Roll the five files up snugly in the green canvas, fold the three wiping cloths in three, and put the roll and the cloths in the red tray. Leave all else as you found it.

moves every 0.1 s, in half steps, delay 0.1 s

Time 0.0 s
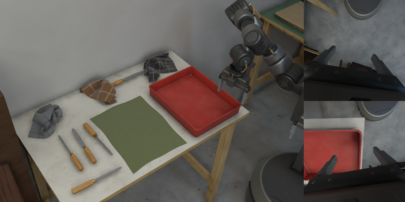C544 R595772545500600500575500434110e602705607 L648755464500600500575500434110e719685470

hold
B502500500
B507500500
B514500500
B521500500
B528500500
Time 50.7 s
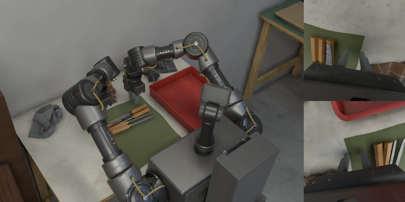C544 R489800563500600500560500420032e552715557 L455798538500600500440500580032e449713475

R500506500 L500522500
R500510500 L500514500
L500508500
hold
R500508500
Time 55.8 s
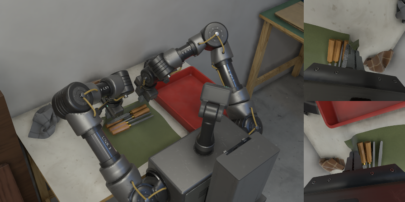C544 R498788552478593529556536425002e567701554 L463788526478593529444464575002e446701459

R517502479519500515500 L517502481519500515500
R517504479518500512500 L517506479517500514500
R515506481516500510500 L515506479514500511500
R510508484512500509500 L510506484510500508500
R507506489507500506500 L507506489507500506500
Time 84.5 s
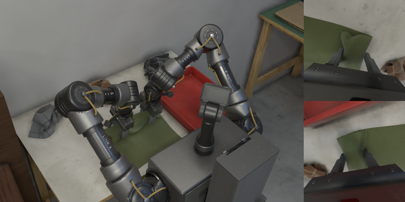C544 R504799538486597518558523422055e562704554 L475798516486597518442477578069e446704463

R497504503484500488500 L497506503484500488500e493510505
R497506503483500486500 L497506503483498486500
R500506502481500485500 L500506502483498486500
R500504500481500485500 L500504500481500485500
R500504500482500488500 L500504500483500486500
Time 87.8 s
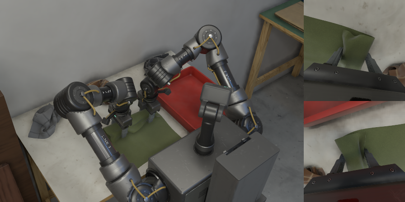C544 R504800539490599513559517421056e561706556 L475799517490599513441483579068e445706464

R500494502521500515496 L497494503519500515496e522480495
R499494504521500515509 L497494503521500515500
R498494502519500515497 L498492502521500515497
R498494502519500515500 L498494502519500515500
R497496503519500515497 L499494504519500515497
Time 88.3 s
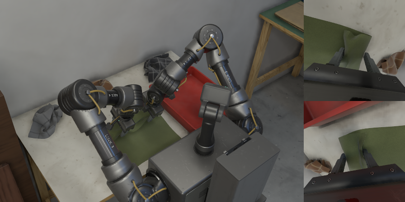C544 R503798539477593530556538426055e561702551 L474797518478593531445462574061e450701463

R497496503521500515500 L499494504519500515500
R500494502519500515497 L500492502519500515497
R500496502516500512500 L498494502516500512500
R500498502508500508500 L498498502508500508497
R500500502503500503497
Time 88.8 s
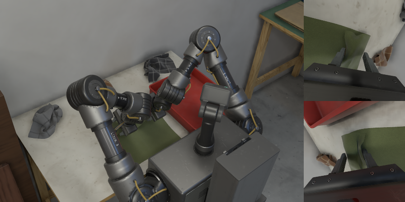C544 R503796540467583544550556434048e556699544 L474796518467583545450444567055e457698465

R500500502 L500500500502500500497
R500500500500502500497
R500500500 L500498500500500500497
R500500500500500500497
L500500500500498500497
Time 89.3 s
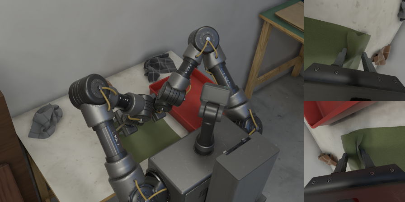C544 R503796540466582546549557434042e556699543 L474796518466582546451442566046e458698466

hold
L500500500500500500497
hold
hold
R500500500500500500504
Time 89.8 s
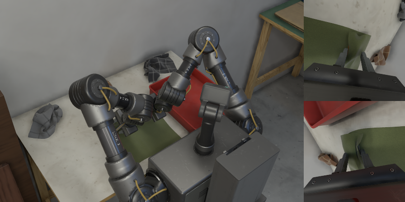C544 R503796540466582546549557434039e556699543 L474795518466582546451443565040e458698466

R500500500500500500513 L500500502500500500512
R497500503497500497500 L497500503497500497500
R495500505491500494519 L494502507493500494531
R492502510486500489500 L492504510486500491500
R492508510481500485513 L491504512481500485526
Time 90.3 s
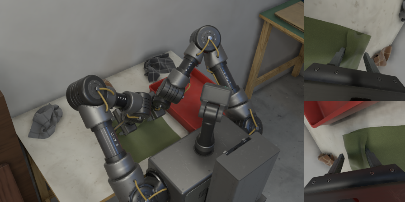C544 R502795541468584543550554432068e557699545 L473795519468584544449446567065e456699465

R492508510479500483500 L492508510477500483500
R494512509477498483500e514518528 L492512510477500483500
R496510507477500485500 L494512509479500485500
R499510504479500485497 L497510503479500483500e485514503
R500510500479500485500 L500510502479500483500
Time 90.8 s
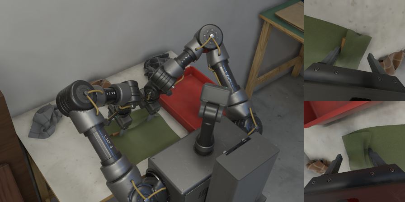C544 R501797543481595525557532424078e562703553 L472797522480595526443467576085e448703463

R498510498479500485500 L500510500477500483500
R498508500477500485500 L500510500477500483503
R500508500477500483500 L500510500479500483500
R502506500477500483500 L500510500479500485497
R500508498479500483500 L500508500479500485500
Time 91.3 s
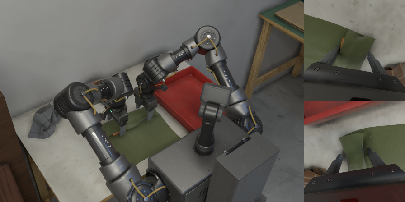C544 R501799543495600506560508420075e561708557 L472799522495600507440492580088e445708466

R500506500484500488503 L500506500482500488500
R500504500488500491500 L500502500488500491497
L500500500493500494500
R500500500498500500497
hold
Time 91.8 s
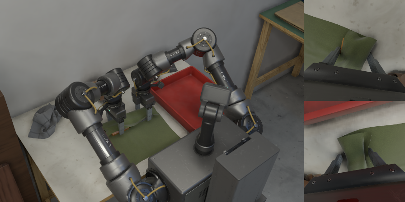C544 R501800543504600495560494420078e558712559 L471800522504600495440506580082e445711469

L500500500500500500497
R500500500500500500497 L500502500
L500502500500500500497
R500500500500500500497
L500500500502500500497
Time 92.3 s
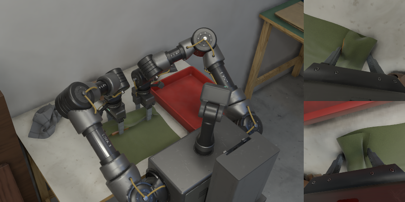C544 R501801543503600495560494420069e558712559 L471801522504600495440506580076e445711469

R500500500500500500497
L500500500500500500497
R500500500500500500497
L500500500500500500497
R500500500500500500497
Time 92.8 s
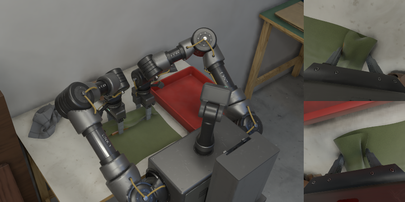C544 R501801543503600495560494420064e558712559 L471801522504600495440506580070e445711469

hold
R500500500500500498497
hold
L500500500500500502507
hold
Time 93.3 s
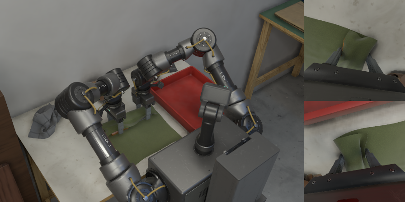C544 R501801543504600495560494420061e558712559 L471801522504600495440506580071e444711469

hold
R500500500500500500497
hold
L500500502502500500507
hold
R500500498500500500497
L500500500500500500500
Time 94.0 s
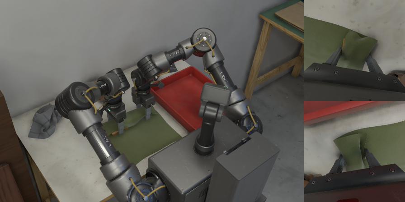C544 R501801543504600495560494420059e558712559 L472801522504600495440506580072e445711469

L500500500500500500507
R500500500
hold
hold
R500500500507500506500 L500500500507500506500
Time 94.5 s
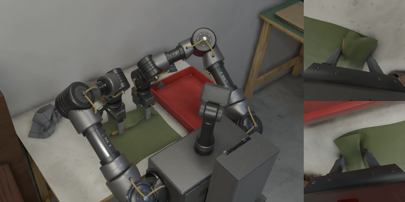C544 R501801543504600495560494420058e558712559 L472801522504600495440506580072e445711469

R500500500514500511500 L500500500514500511500
R500498500519500515500 L500498500519500515500
R500494500519500515500 L498496502521500515500
R500492500519500515500e511478486 L498494502521500515500
R500492500519500515500e510476484 L498492502521498515500e510478484
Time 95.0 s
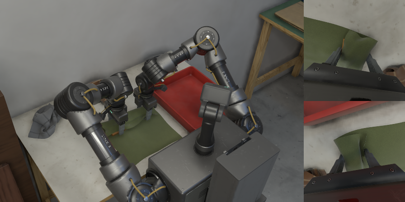C544 R501800543494599508559510420058e560710558 L471800522494600508441490580072e444709467

R500492498519500515500 L500492500521498515500
R500490498519500515500 L500490500521500517500
R500490500519500515500 L500492500521500515500
R500492500519498515497 L500492500519500515497
R500492500519500515500 L500492500519500515500
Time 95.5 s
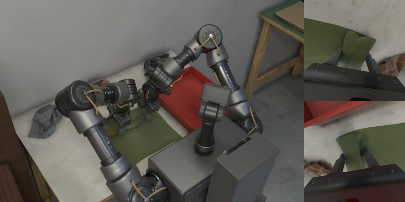C544 R501798543481595525557531424056e561705554 L471798522481595526443468576069e447704464

R500492500519500515500 L500492500519500515500
R500494500520500513500 L500494500519500515497
R500494500516500512497 L500494500517500514500
R500496500511500507500 L500496500510500508497
R500498500503500503497
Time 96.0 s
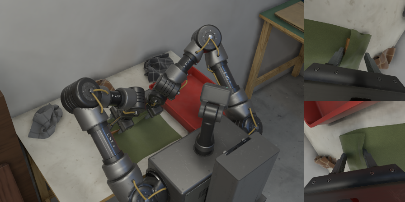C544 R501796543470587539552549430050e559701549 L471796522470587540448450570061e452701464

L500500502500500500497
R500500500500500500497
L500500500500500500497
R500500500500500500497
L500500500500500500497
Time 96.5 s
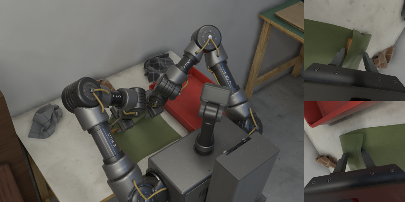C544 R501796543470586540552550431042e559701548 L471796522470586540448450569055e452701464

L500500500
L500500500500500500497
hold
L500500500500500500497
R500500500500500500503
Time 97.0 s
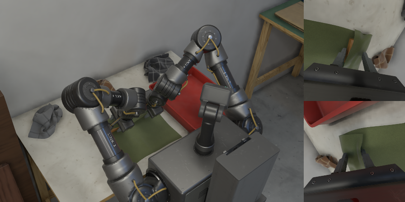C544 R501796543470587540552550431042e559701548 L471796522470586540448450569046e452701464

L500500500500500500497
hold
R502500500500500500497 L500500500500500500497
hold
R500500500
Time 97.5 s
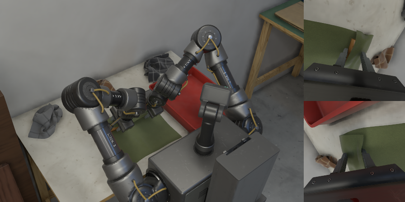C544 R501796543470587540552550431045e559701548 L471796522470586540448450569040e452701464

hold
hold
hold
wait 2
R504488501497500497510 L495490493497500497522
R511476498493500494500 L489480483493500494521
